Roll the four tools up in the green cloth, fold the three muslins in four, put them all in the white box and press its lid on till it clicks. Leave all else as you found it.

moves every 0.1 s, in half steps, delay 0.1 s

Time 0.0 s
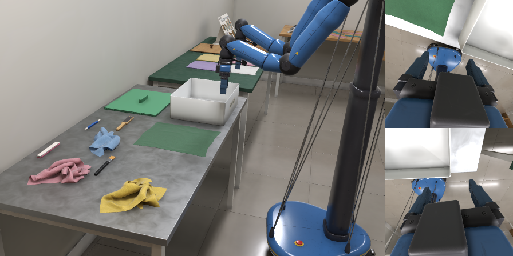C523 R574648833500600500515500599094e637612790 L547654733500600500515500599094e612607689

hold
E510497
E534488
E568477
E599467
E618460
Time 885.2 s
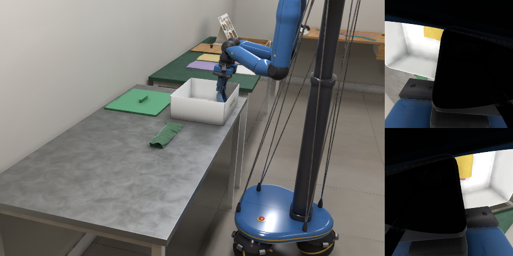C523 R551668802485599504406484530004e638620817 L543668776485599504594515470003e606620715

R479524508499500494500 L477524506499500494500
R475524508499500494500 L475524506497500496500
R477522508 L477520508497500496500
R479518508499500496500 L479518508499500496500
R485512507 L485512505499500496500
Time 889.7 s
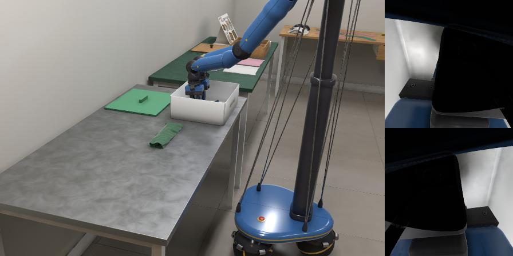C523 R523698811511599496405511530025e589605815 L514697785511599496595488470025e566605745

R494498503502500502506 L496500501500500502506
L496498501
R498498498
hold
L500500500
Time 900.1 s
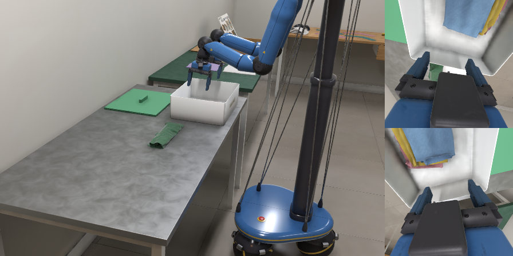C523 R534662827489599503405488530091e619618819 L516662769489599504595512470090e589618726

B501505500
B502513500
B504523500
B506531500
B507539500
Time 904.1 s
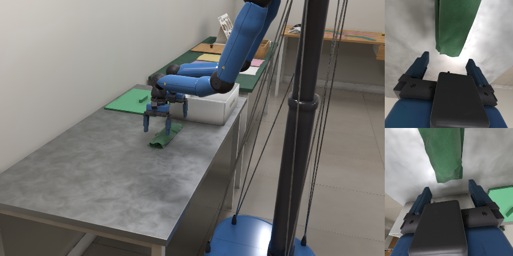C523 R488690736506599514405502530094e563615728 L469690677498599485595498470093e536615641

R500514500500500498500 L498516498
R502508500 L500506500
hold
hold
R500498500
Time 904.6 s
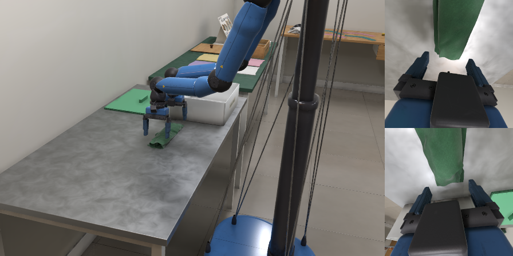C523 R488693736508599514405503531094e561614728 L469693676499599484595497470093e534615643

hold
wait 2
R500498502
hold
hold
R500500500
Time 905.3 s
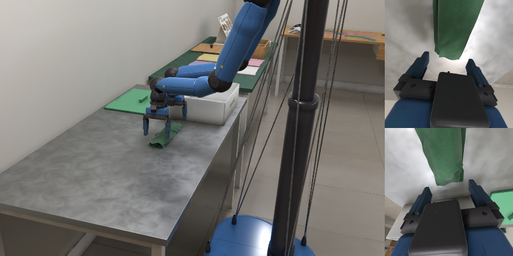C523 R488693737508599514405503530094e561614728 L469693676499599484595497470093e534615642

hold
R498506500 L500506500
R498514500 L500514502500498500500
R500522500 L499522504
R498526498 L499526504
R500526498 L498526502
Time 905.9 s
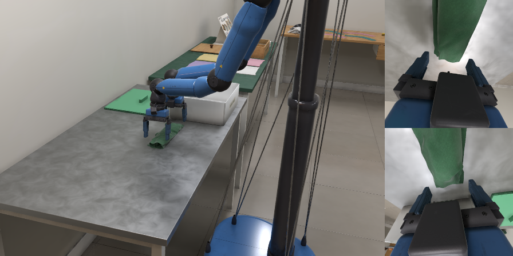C523 R488696737508599514405503531094e559614728 L469696677499599484596497471093e533614643

R500524500 L500524500
R500522500 L502520500
R500520500 L500518500
R502516500 L500516500
R500512500 L500512500
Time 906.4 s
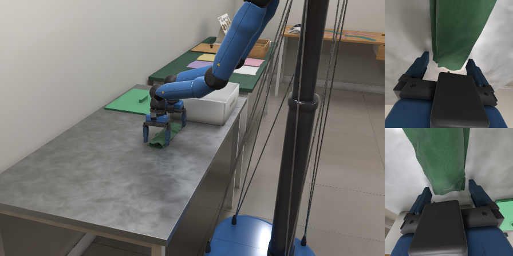C523 R487703736508599514405503530094e556612728 L469703677499599484596497471093e530613645

R500506500 L500506500
L500502500
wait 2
R500500500
R500502500 L500502500
R500502500 L500504498
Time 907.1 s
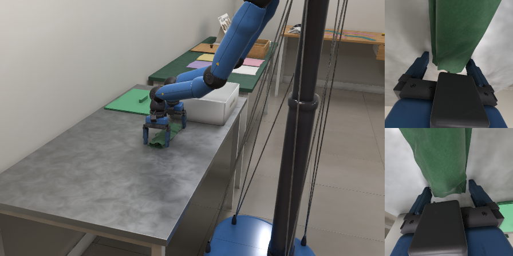C523 R488705737508599514405503530094e555612728 L469705677499599484596497471093e529612646

R500504500 L502504498
L502504498498500498500
L500504498498500498500
hold
hold
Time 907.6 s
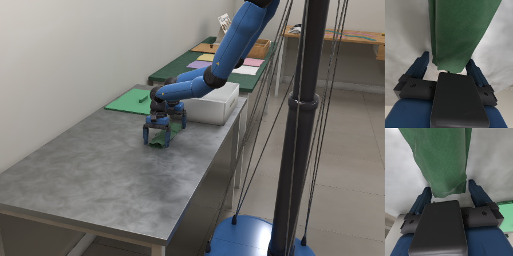C523 R488705737507599514405502531093e555612728 L469705677498599484596497471093e529612646

hold
hold
R500502500500500498493 L502506498500500498493
hold
R500504500
hold
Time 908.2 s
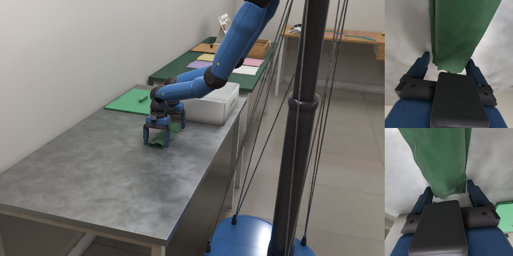C523 R487705736507599514405503531086e555612728 L469705677498599485595498470086e530612646

R502504500500500498492 L502504500498500498492
hold
hold
hold
L502504500499500496497
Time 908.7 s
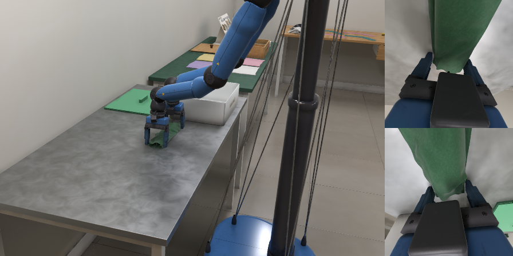C523 R487705736507599514405502531078e555612728 L469705677497599484596498470078e530612646

L502504500499500496490
hold
L504506497500500498509
hold
R502504500500500498492
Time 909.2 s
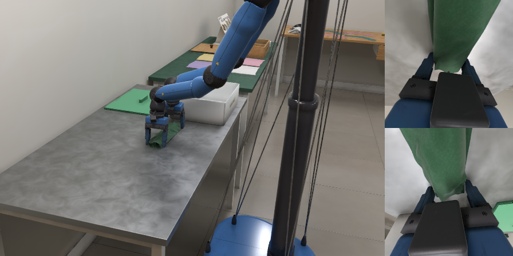C523 R487705736507599514405503531078e555612728 L468705677498599485596498471069e529612646

hold
hold
L498506500498500498493
hold
hold
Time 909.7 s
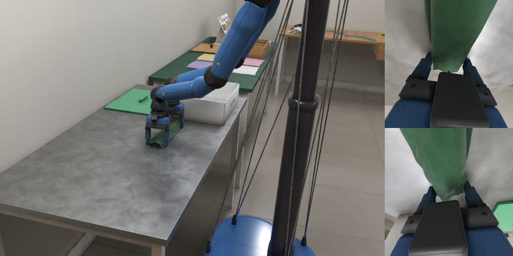C523 R488705736507599514405502531070e555612728 L469705677498599484595497470077e530612646

hold
L502506498500500498500
R500504500500500498492 L502506498500500498492
hold
hold
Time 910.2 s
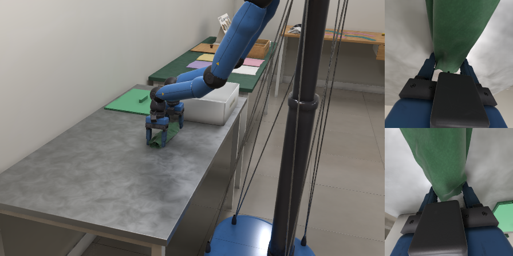C523 R488705736507599514405502531061e555612728 L469705677498599484596497471062e529612646

L502506500
R500504500500500498492 L502506500500500498491
hold
hold
hold
R502504500500500498492 L504504497497500496492
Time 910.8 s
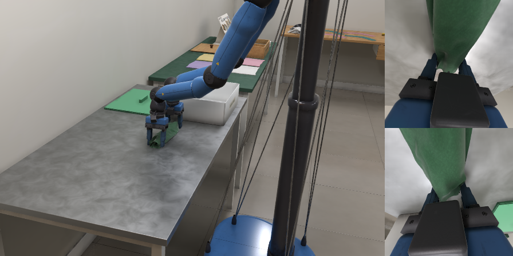C523 R487705736507599514405503531053e555612728 L468705678497599485596498471053e529612646

hold
hold
R502504500 L506506497
L506506497500500498500
hold
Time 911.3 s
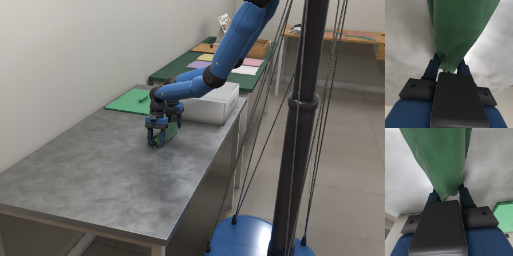C523 R487705736508599514405503531045e555612728 L468705678498599484596497471046e529612646

hold
R502504500500500498491 L506506497500500498490
hold
L506506499497500496500
hold
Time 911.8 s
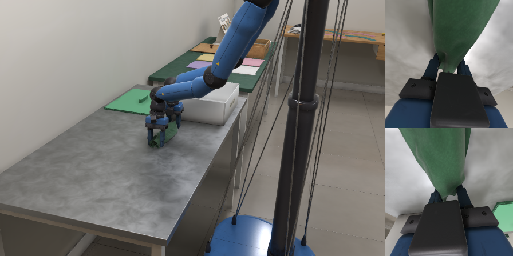C523 R487705736508599514405503531037e554612728 L468705678497599485596498471043e529612646

hold
hold
R504504499500500498492 L508506497499500496490
hold
hold
hold
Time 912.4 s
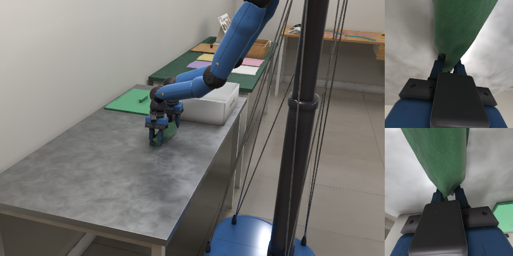C523 R487705736508599514405503531030e554612728 L468705678497599484596498471029e529612646

R506504499500500498490 L508504497499502496492
hold
L506506497
hold
hold
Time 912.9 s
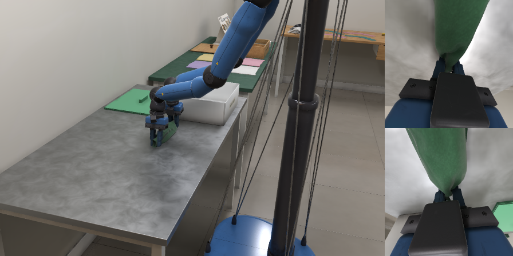C523 R487705736507599514405503531021e554612728 L468705678498599485596497471022e529612646

R504504499500498498492 L504506497498500498490
hold
R504504499500500498500
hold
R504504499500500498493 L506506499500500498493
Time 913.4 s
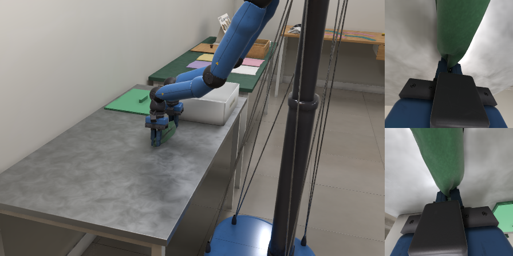C523 R487705736508599514405503531014e554612728 L468705678498599484596497471013e529612646

R504504499500500498493 L506506499500500498493
hold
hold
hold
hold
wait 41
